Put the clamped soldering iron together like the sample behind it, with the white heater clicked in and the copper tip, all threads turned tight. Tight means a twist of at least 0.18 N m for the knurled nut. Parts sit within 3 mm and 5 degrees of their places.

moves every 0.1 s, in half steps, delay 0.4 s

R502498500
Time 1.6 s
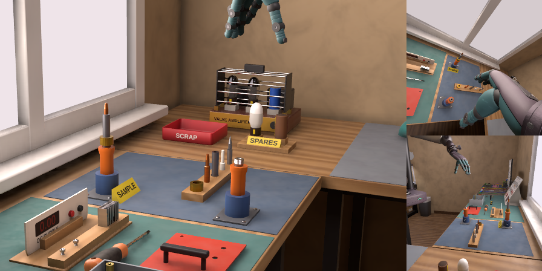C515 R527532551500600500429500571096t515488623i521606624m504606625r487607622l472604602e634459518

hold
Ri501500500r500489501l500498501
R504498501i502500500m501500500r500458494l502476507
Rm502500500r502436467l506446496
Rm502500500r503448447l507438468
Ri501500500r502476454l504461454
Rr501496475l502487462
Rr500500493l500501484
Rt500501500i500499500m500499500r500500496l501500495
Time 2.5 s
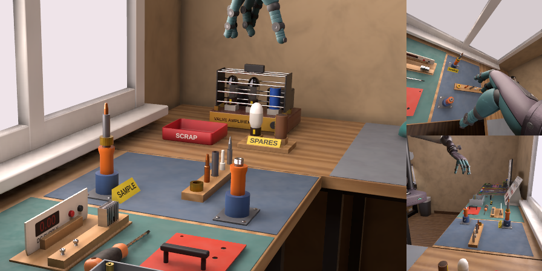C515 R527532551500600500429500571096t515488623i523605624m505606625r488565615l474579609e634459518

R502508512500496502500t500512501i500485501m500488500l501500497
R500522528500488502500i500485501
R495544553500478502500t500514501i500487500m500488500l500500499
R492564574502468502500t500512500i500489500m500488500
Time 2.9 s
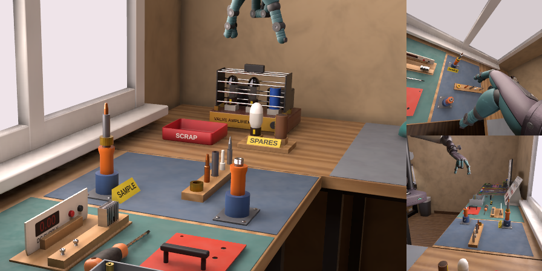C515 R527532551500600500429500571096t515488623i524605624m506606625r490540568l478539562e634459518

R490578590503462504500t500513500i500488500m500488500
R490584600503458506500t500513500i500488500m500488500
R492586606503458506500t500512500i500488500m500488500
R493586608503456506500t500510500i500495500m500488500
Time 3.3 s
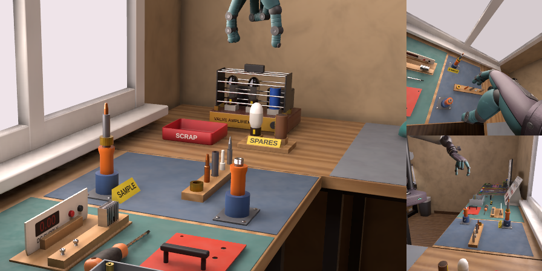C515 R527534554500600500426500567077t515500624i524590625m506595625r490540566l479539560e633459519

R491586608503456506500t500508500i500495500m500495500
R490584606503456508500t500502500i500497500m500495500
R490584606503456508500t500503500m500497500
R490584606503456508500t500505499i500497499m500495499l500500499
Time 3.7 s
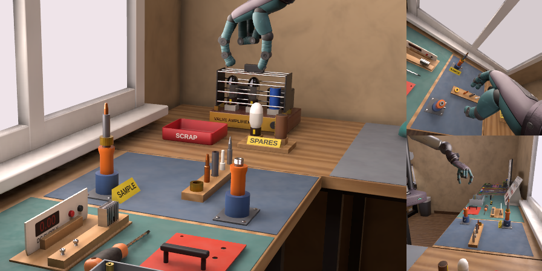C515 R525548569498600501413498549048t515515624i524576625m506580625r490540566l479539560e625460525

R492584604503456506500t501519496i499491498m500490497r500500498l501500498
R490586604503456506500t500506499i500496499m500497499r500500499l501500500
R490586604503456506500t500496501i500502501m500502501r500500501
R490588604503456506500l500500501
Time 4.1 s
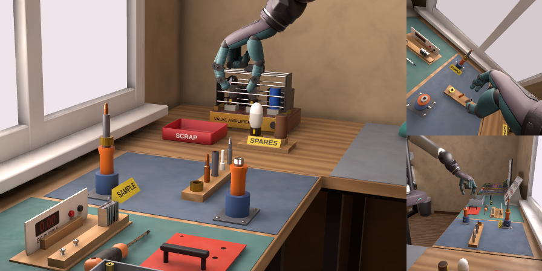C515 R522562586496600501404496527035t515521624i524571625m506572625r490540566l478539560e619466545

R491592598503456506500
R492598590503456506500
R495594569503464506500
R498582545
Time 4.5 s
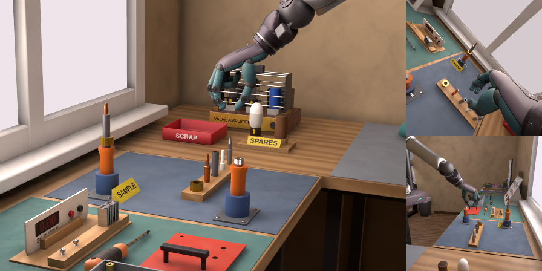C515 R520575602493600501400493502021t515531623i523566624m506567624r490540565l479539559e618479570

R499558524
R499532508
hold
hold
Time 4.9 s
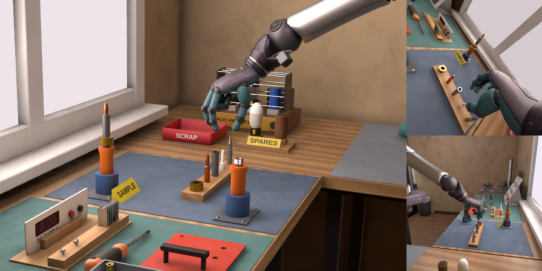C515 R518591617490600500403491479031t515524624i523570626m506570625r490540566l479539560e617499588

hold
hold
hold
hold
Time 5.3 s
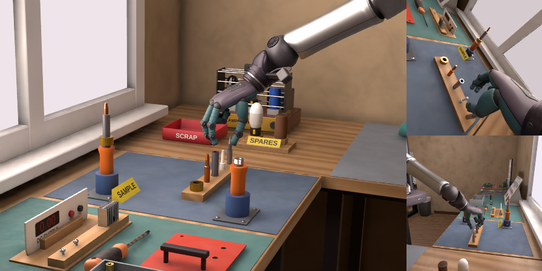C515 R518598620489599500404490475031t515524624i523570626m506570625r490540566l479539560e616506591

R504496497
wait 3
R502502500t500502500i500498500m500499500
R502520500t500506500i500495500m500495500
R500542500i500495500
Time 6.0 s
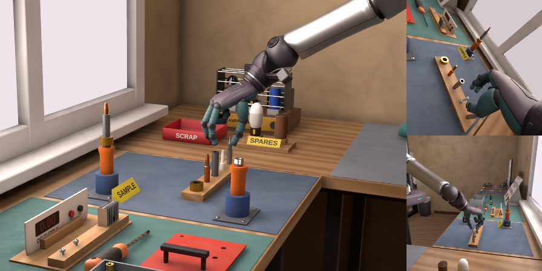C515 R518598620489599500404490475031t515524624i523570626m506570625r490540566l479539560e616506591

R500560500t500505500i500494500m500495500
R500568500t500505500i500494500m500495500
R502560500502500500500i500494500m500495500
R502544498t500504500i500494500m500495500
R502526498t500505500i500494500m500495500
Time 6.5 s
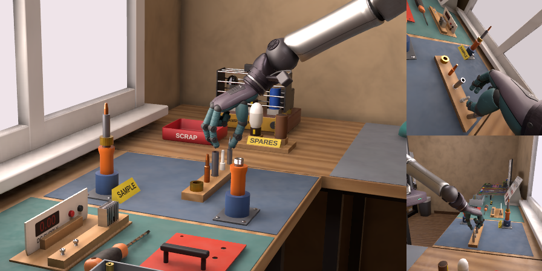C515 R518600620489599500404490475023t515528625i523566626m506566625r490540566l479539560e616508592

Rt500505500i500494500m500495500
Rt500505500i500494500m500495500
Rt500499500i500499500m500495500
Rt500505499i499496499m500498499
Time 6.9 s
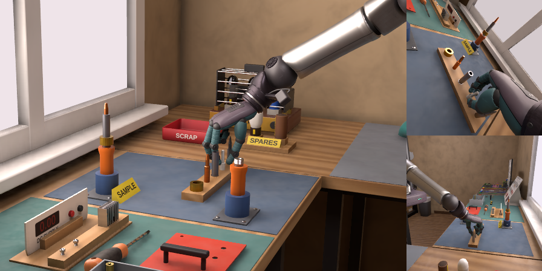C515 R518610620490599500404490475012t515533625i523559626m506560625r490540566l479539560e614514595

Rt501512496i499494497m500496497r500500498l500500498
R502492500t502518493i498491496m500494496r500500497l501500497
R502478500t502519493i498490496m500493496
R502452498m499492496r500500497l501501497
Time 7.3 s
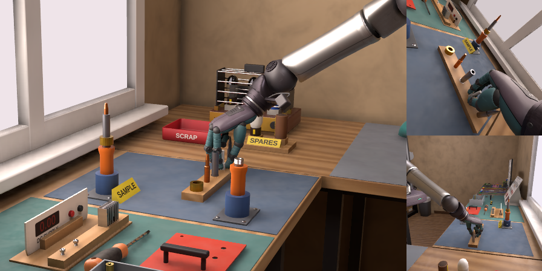C515 R518612620490599501404490475005t515535625i524555627m506556626r490540566l479539560e614515595

R501424496m499491496r500500497
R502400486l500500498
R504388467r500500497l500500498
R506392441
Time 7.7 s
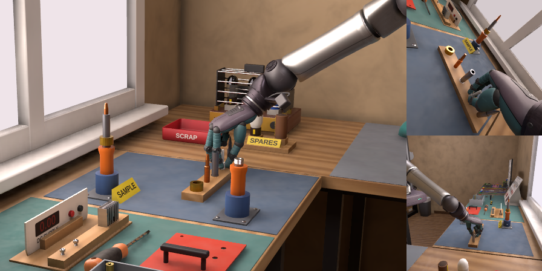C515 R518611620490599501404490474003t515537624i524554626m506556625r490540564l479539557e614514595

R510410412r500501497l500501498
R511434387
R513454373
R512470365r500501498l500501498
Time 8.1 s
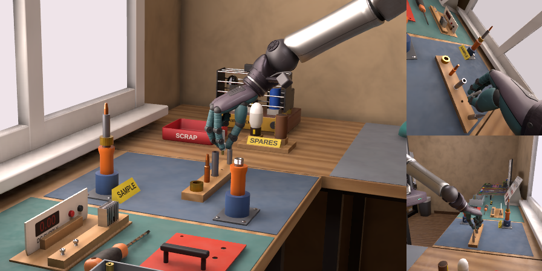C515 R518598619489599501404490475002t515538624i524554626m506555625r490540561l479539555e616505591

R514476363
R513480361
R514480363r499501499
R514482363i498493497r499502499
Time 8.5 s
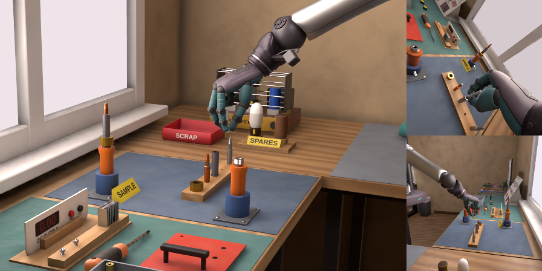C515 R519585603489599501404490475002t515538624i524554626m506555625r490541558l478540553e620491583

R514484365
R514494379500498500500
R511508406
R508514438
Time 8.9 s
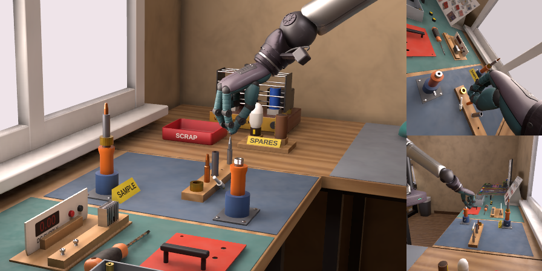C515 R521582581489599501404490475000t515545622i524551625m505551623r490542556l478541551e622482574

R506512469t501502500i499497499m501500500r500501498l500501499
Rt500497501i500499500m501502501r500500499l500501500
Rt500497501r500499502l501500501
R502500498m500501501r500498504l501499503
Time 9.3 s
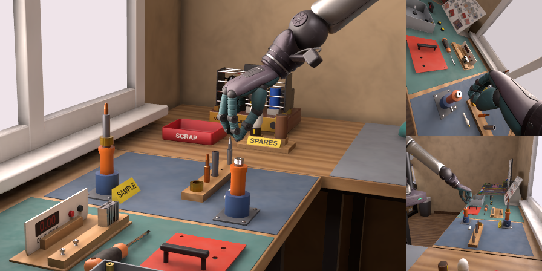C515 R523581562490599501404490474000t515545622i524551625m505551623r490543556l478541551e622476567

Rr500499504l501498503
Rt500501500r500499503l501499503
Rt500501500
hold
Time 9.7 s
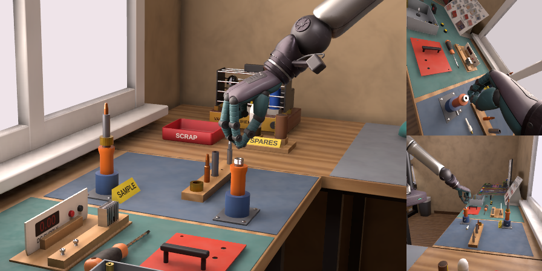C515 R523582558490599501404490474000t515543623i524552625m506552624r490543555l478542551e621476566

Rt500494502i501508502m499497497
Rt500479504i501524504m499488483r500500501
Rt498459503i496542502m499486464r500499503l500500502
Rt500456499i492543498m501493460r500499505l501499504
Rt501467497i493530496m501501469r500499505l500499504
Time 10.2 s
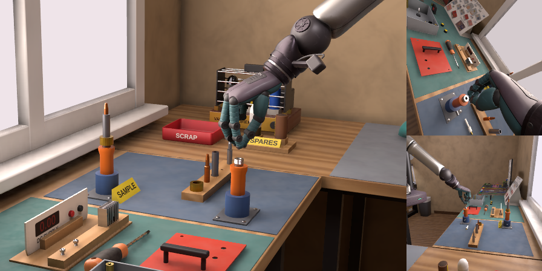C515 R523582558490599501404490474000t515542623i524551625m506553625r490541560l479541554e621476566

Rt501481496i494516496r500500502l500499503
Rr500500502
Rm500502497r500500501
R502498502500502500500t500508501i499493501
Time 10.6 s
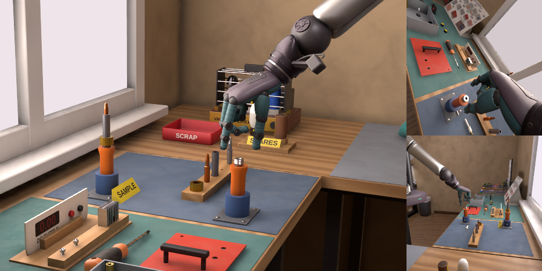C515 R523582558490599501404490474042t514507627i521590628m505539591r490540563l479540556e621476566

R503494508504506497500t500511501i499488501
R502492516508512497500t500515501i499488501
R504498526512516496500t500512500i500493499
R503506534516520498500t500511500i500492499
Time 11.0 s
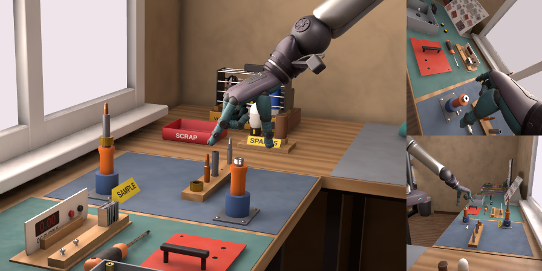C515 R523582558490599501404490474070t515488623i516604624m506542576r490540566l478539559e621476566

R505516540518522496500t500513500i500490500
R504522542518524496500t500512500i500488500
R506524542518524496500t500511500i500488500
R506524542518524496500t500501500i500498500
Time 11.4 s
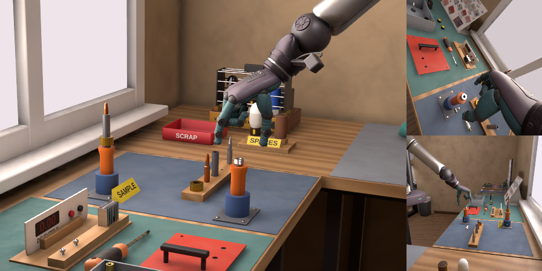C515 R523582560491600504403492478049t515503625i515591626m506544574r490540566l478539559e620474562

R506524542518524496500t501507499i501492499m500500498r500500498l501500499
R504524542518524498500t500498500i500499500m501500500r500500499l501500500
R504524542520524497500t501505499i501492499m500500499
R504526542520524495500t500499500i499500500m500500501r500500501l500500501
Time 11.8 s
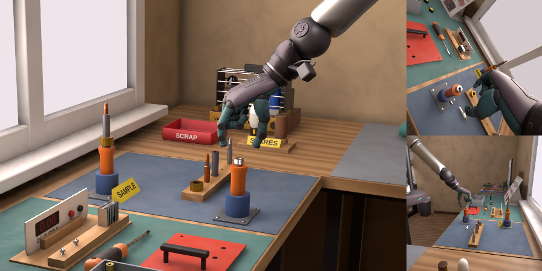C515 R524585567495599514401496490028t515517625i515578626m506544574r490540566l478539559e614471555

R503528540520524495500t500507499i500494499m499500500r500501500l500500499
R503530538518524496500t499500500i499502500m500500501r500500501l500500501
R503534536518524496500
R503536534520524495500t500497501l500500501
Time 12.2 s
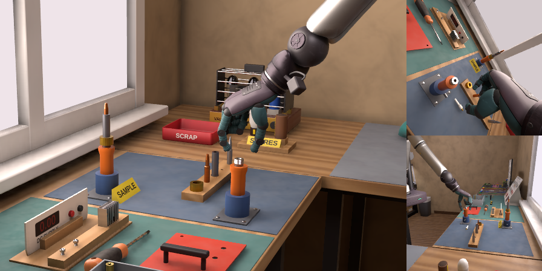C515 R524589574499597524400498503024t515520624i515573625m507544574r490540565l479539559e606471547

R504540528520524495500
R503542522520522495500
R502538516516520498500
R501532510514516498500e447540449
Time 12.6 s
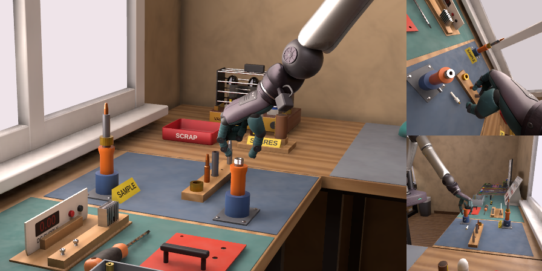C515 R525594580506594533401500516020t515522624i515572625m506544574r490540566l479539560e595473537

hold
hold
hold
R502500500
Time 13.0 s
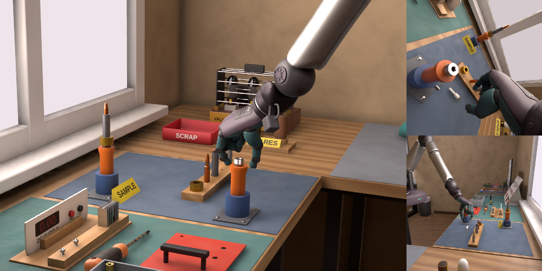C515 R525601584513591540404501529023t515520625i515573625m506544574r490540566l479539560e583479526

hold
hold
hold
hold
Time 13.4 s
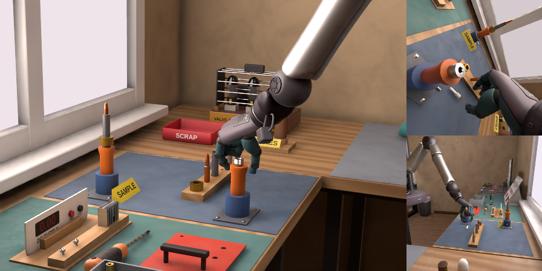C515 R525604585515589543406500533023t515520625i515573625m506544574r490540566l479539560e579482522

R504500501
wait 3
R504500499t500503500
R502514500t500507500i500496501
R502532500
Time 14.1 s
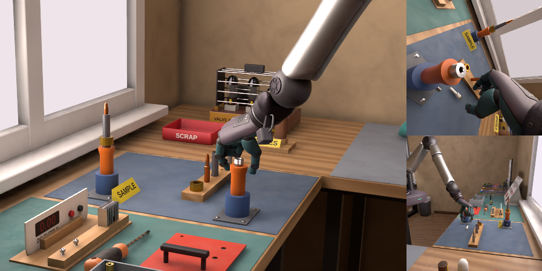C515 R525604585515589543406500533023t515520625i515573625m506544574r490540566l479539560e579483523

R502548500t500506500i500496500
R502554500t500501500i500496500
R502546500t500505499i500493499m500500499r500500499l500500499
R502534502t500501500i500496500m499500500r500500499l501500500
R502526500t500505499i500495499m500500499l500500499
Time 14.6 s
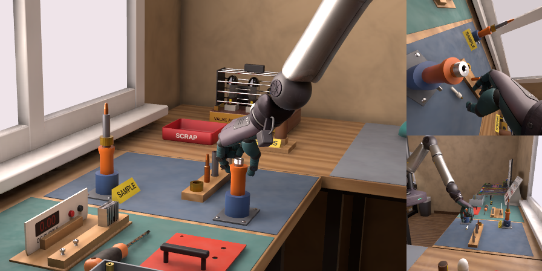C515 R525606585515589543406500533016t515526625i515571626m506544574r490540566l479539560e578484524

R502518502t500499500i500499500m500500501r500500501l501500500
R502512500
Ri500501500l500500501
hold
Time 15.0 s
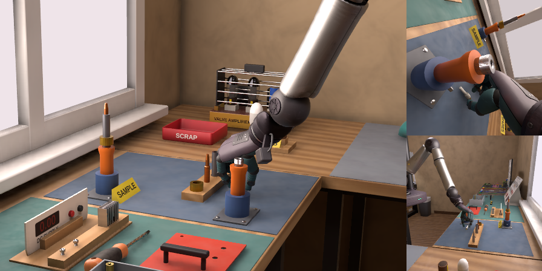C515 R525614585515589543406500533009t515530624i515565625m506544574r490540566l479539559e574488528

Rt500504500i500496500
hold
Rt500505500
Rt500504500i501495500
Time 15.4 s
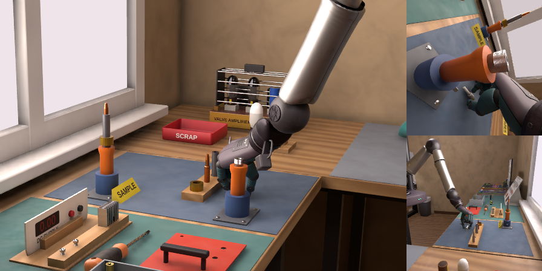C515 R525616585515589543406500533009t515529624i515564625m506543574r490540566l479539559e573490529

Rt500504500i501495500
Rt500504500i501495500
Rt500501499i500497499r500500499
Rt501506498i501493497m500500498r500500498l500500499
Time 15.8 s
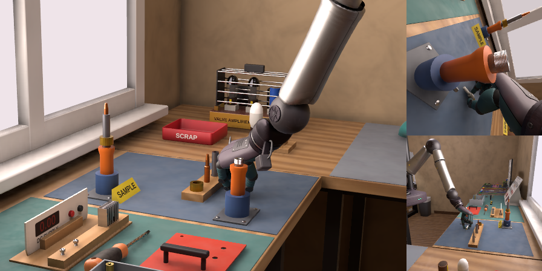C515 R525616585515589543406500533004t515533624i515561625m506543575r490540567l479539560e573490530

Rt501510497i502489496m500500497r500500497l501500497
Rt501511497i502491497r500500497
Rt501506498i501495498m500500497r500500497
Rm500500497r500500497l501500497
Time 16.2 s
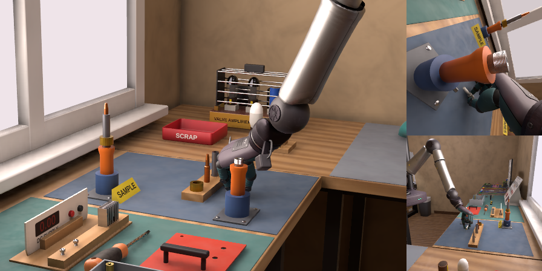C515 R525616585515589543406500533001t515535625i516558626m506543575r490540567l479539560e573490529

Rm500500497r500500497
Rm500500497r500500497
Rm500500497r500501498l500501498
hold
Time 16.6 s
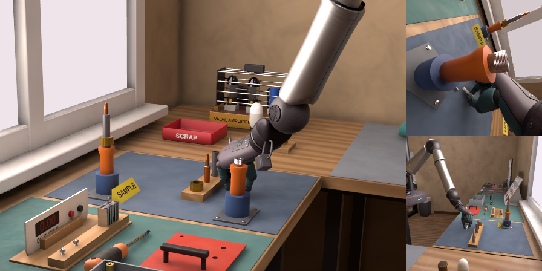C515 R525616585515589543406500533000t515535624i516557625m506544571r490540563l479539557e573490530

Ri500495499m500500497r500501499
R502490500
R502474500r499501499l500501499
R502454500
R504436499498502500500
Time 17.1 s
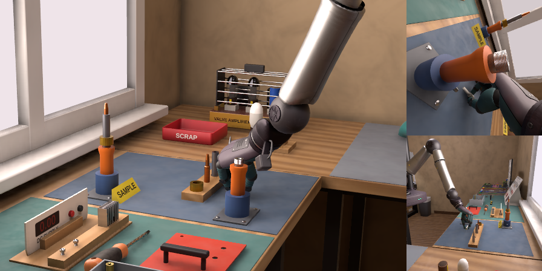C515 R525616585515589543406500533000t515535624i516557625m506544567r490541559l479540554e573490530

R504432501491504505500
R506438501480508515500
R506450503469512522500
R507456505463514527500
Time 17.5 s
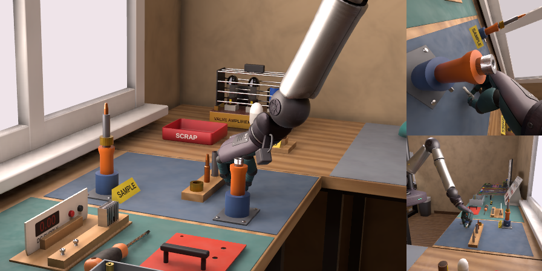C515 R525612585515589543405500533000t515535624i516558625m507544565r490541558l479541553e575488528

R504458501461514527500
R506458499460514530500i501494498
R506458497460512530500
R506458497460514530500
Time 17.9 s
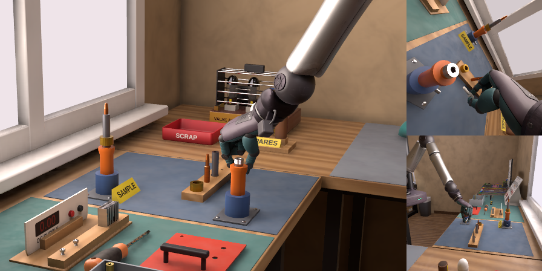C515 R525603585510594532407497537000t515535624i516558625m507544565r490541558l478541553e583480531

R505460495460514530500t500507498i501493498r500501499
R505462493460514530500t500509497i501492497m500501499l500500499
R507466489460514530500t500507498i501493498r500501498
R506466487460514532500t501508498i501492497
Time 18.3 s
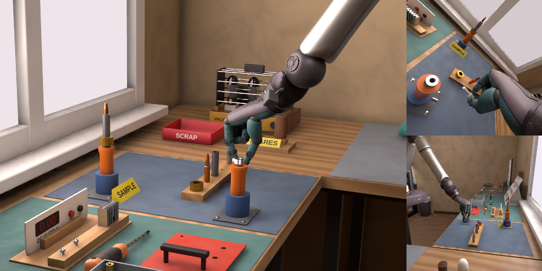C515 R525597584496599511411492546000t515535624i516557625m507544565r490541558l478541553e597475547

R506468485460514532500t501507498i501494498m500500499l500500499
R506470483460514532500t501508497i501492497
R505474479460514530500t501510497i501491497m500500499r500501499
R505476477460514530500t501505499i501495499
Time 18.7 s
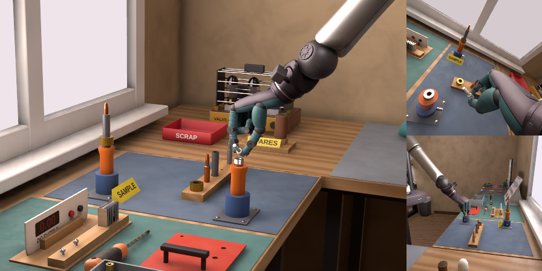C515 R525592582481598490417489555001t515535624i516557625m507545564r490542557l478541552e613476562

R504480473460514530500t501507498i501494498
R504484471460514530500t501505498i501495498m500500501r500500501l501500501
R504486469460514532500r500499501
R504488469460514532500
